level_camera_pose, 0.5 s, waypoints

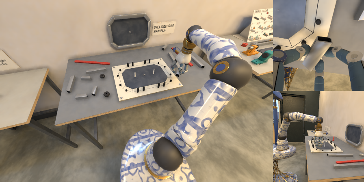R 289 475 573, -1 100 3, 100 1 -6, 26, tips 0 -26 147, 15 11 144, -15 11 144. Base. Camera 562, 0 77 64, 100 0 0
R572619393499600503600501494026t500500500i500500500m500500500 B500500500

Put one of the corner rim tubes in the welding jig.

R561625390497600502588503453011t500508497i497495498m503495498
